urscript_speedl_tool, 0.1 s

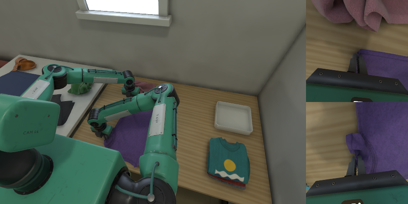R -324 857 451, -3 100 1, 96 3 -28, 5. L -184 847 719, 0 100 -1, 96 0 -28, 5. Base. Camera 871, -4 77 64, 100 5 0

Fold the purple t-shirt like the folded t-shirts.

speedl(in_tool([0.000, 0.000, 0.000, 0.00, 0.00, 0.00]), a=5) # right
rq_move(255) # right
speedl(in_tool([0.000, 0.000, 0.000, 0.00, 0.00, 0.00]), a=5) # left
rq_move(240) # left
set_base([0.000, 0.000, 0.00])
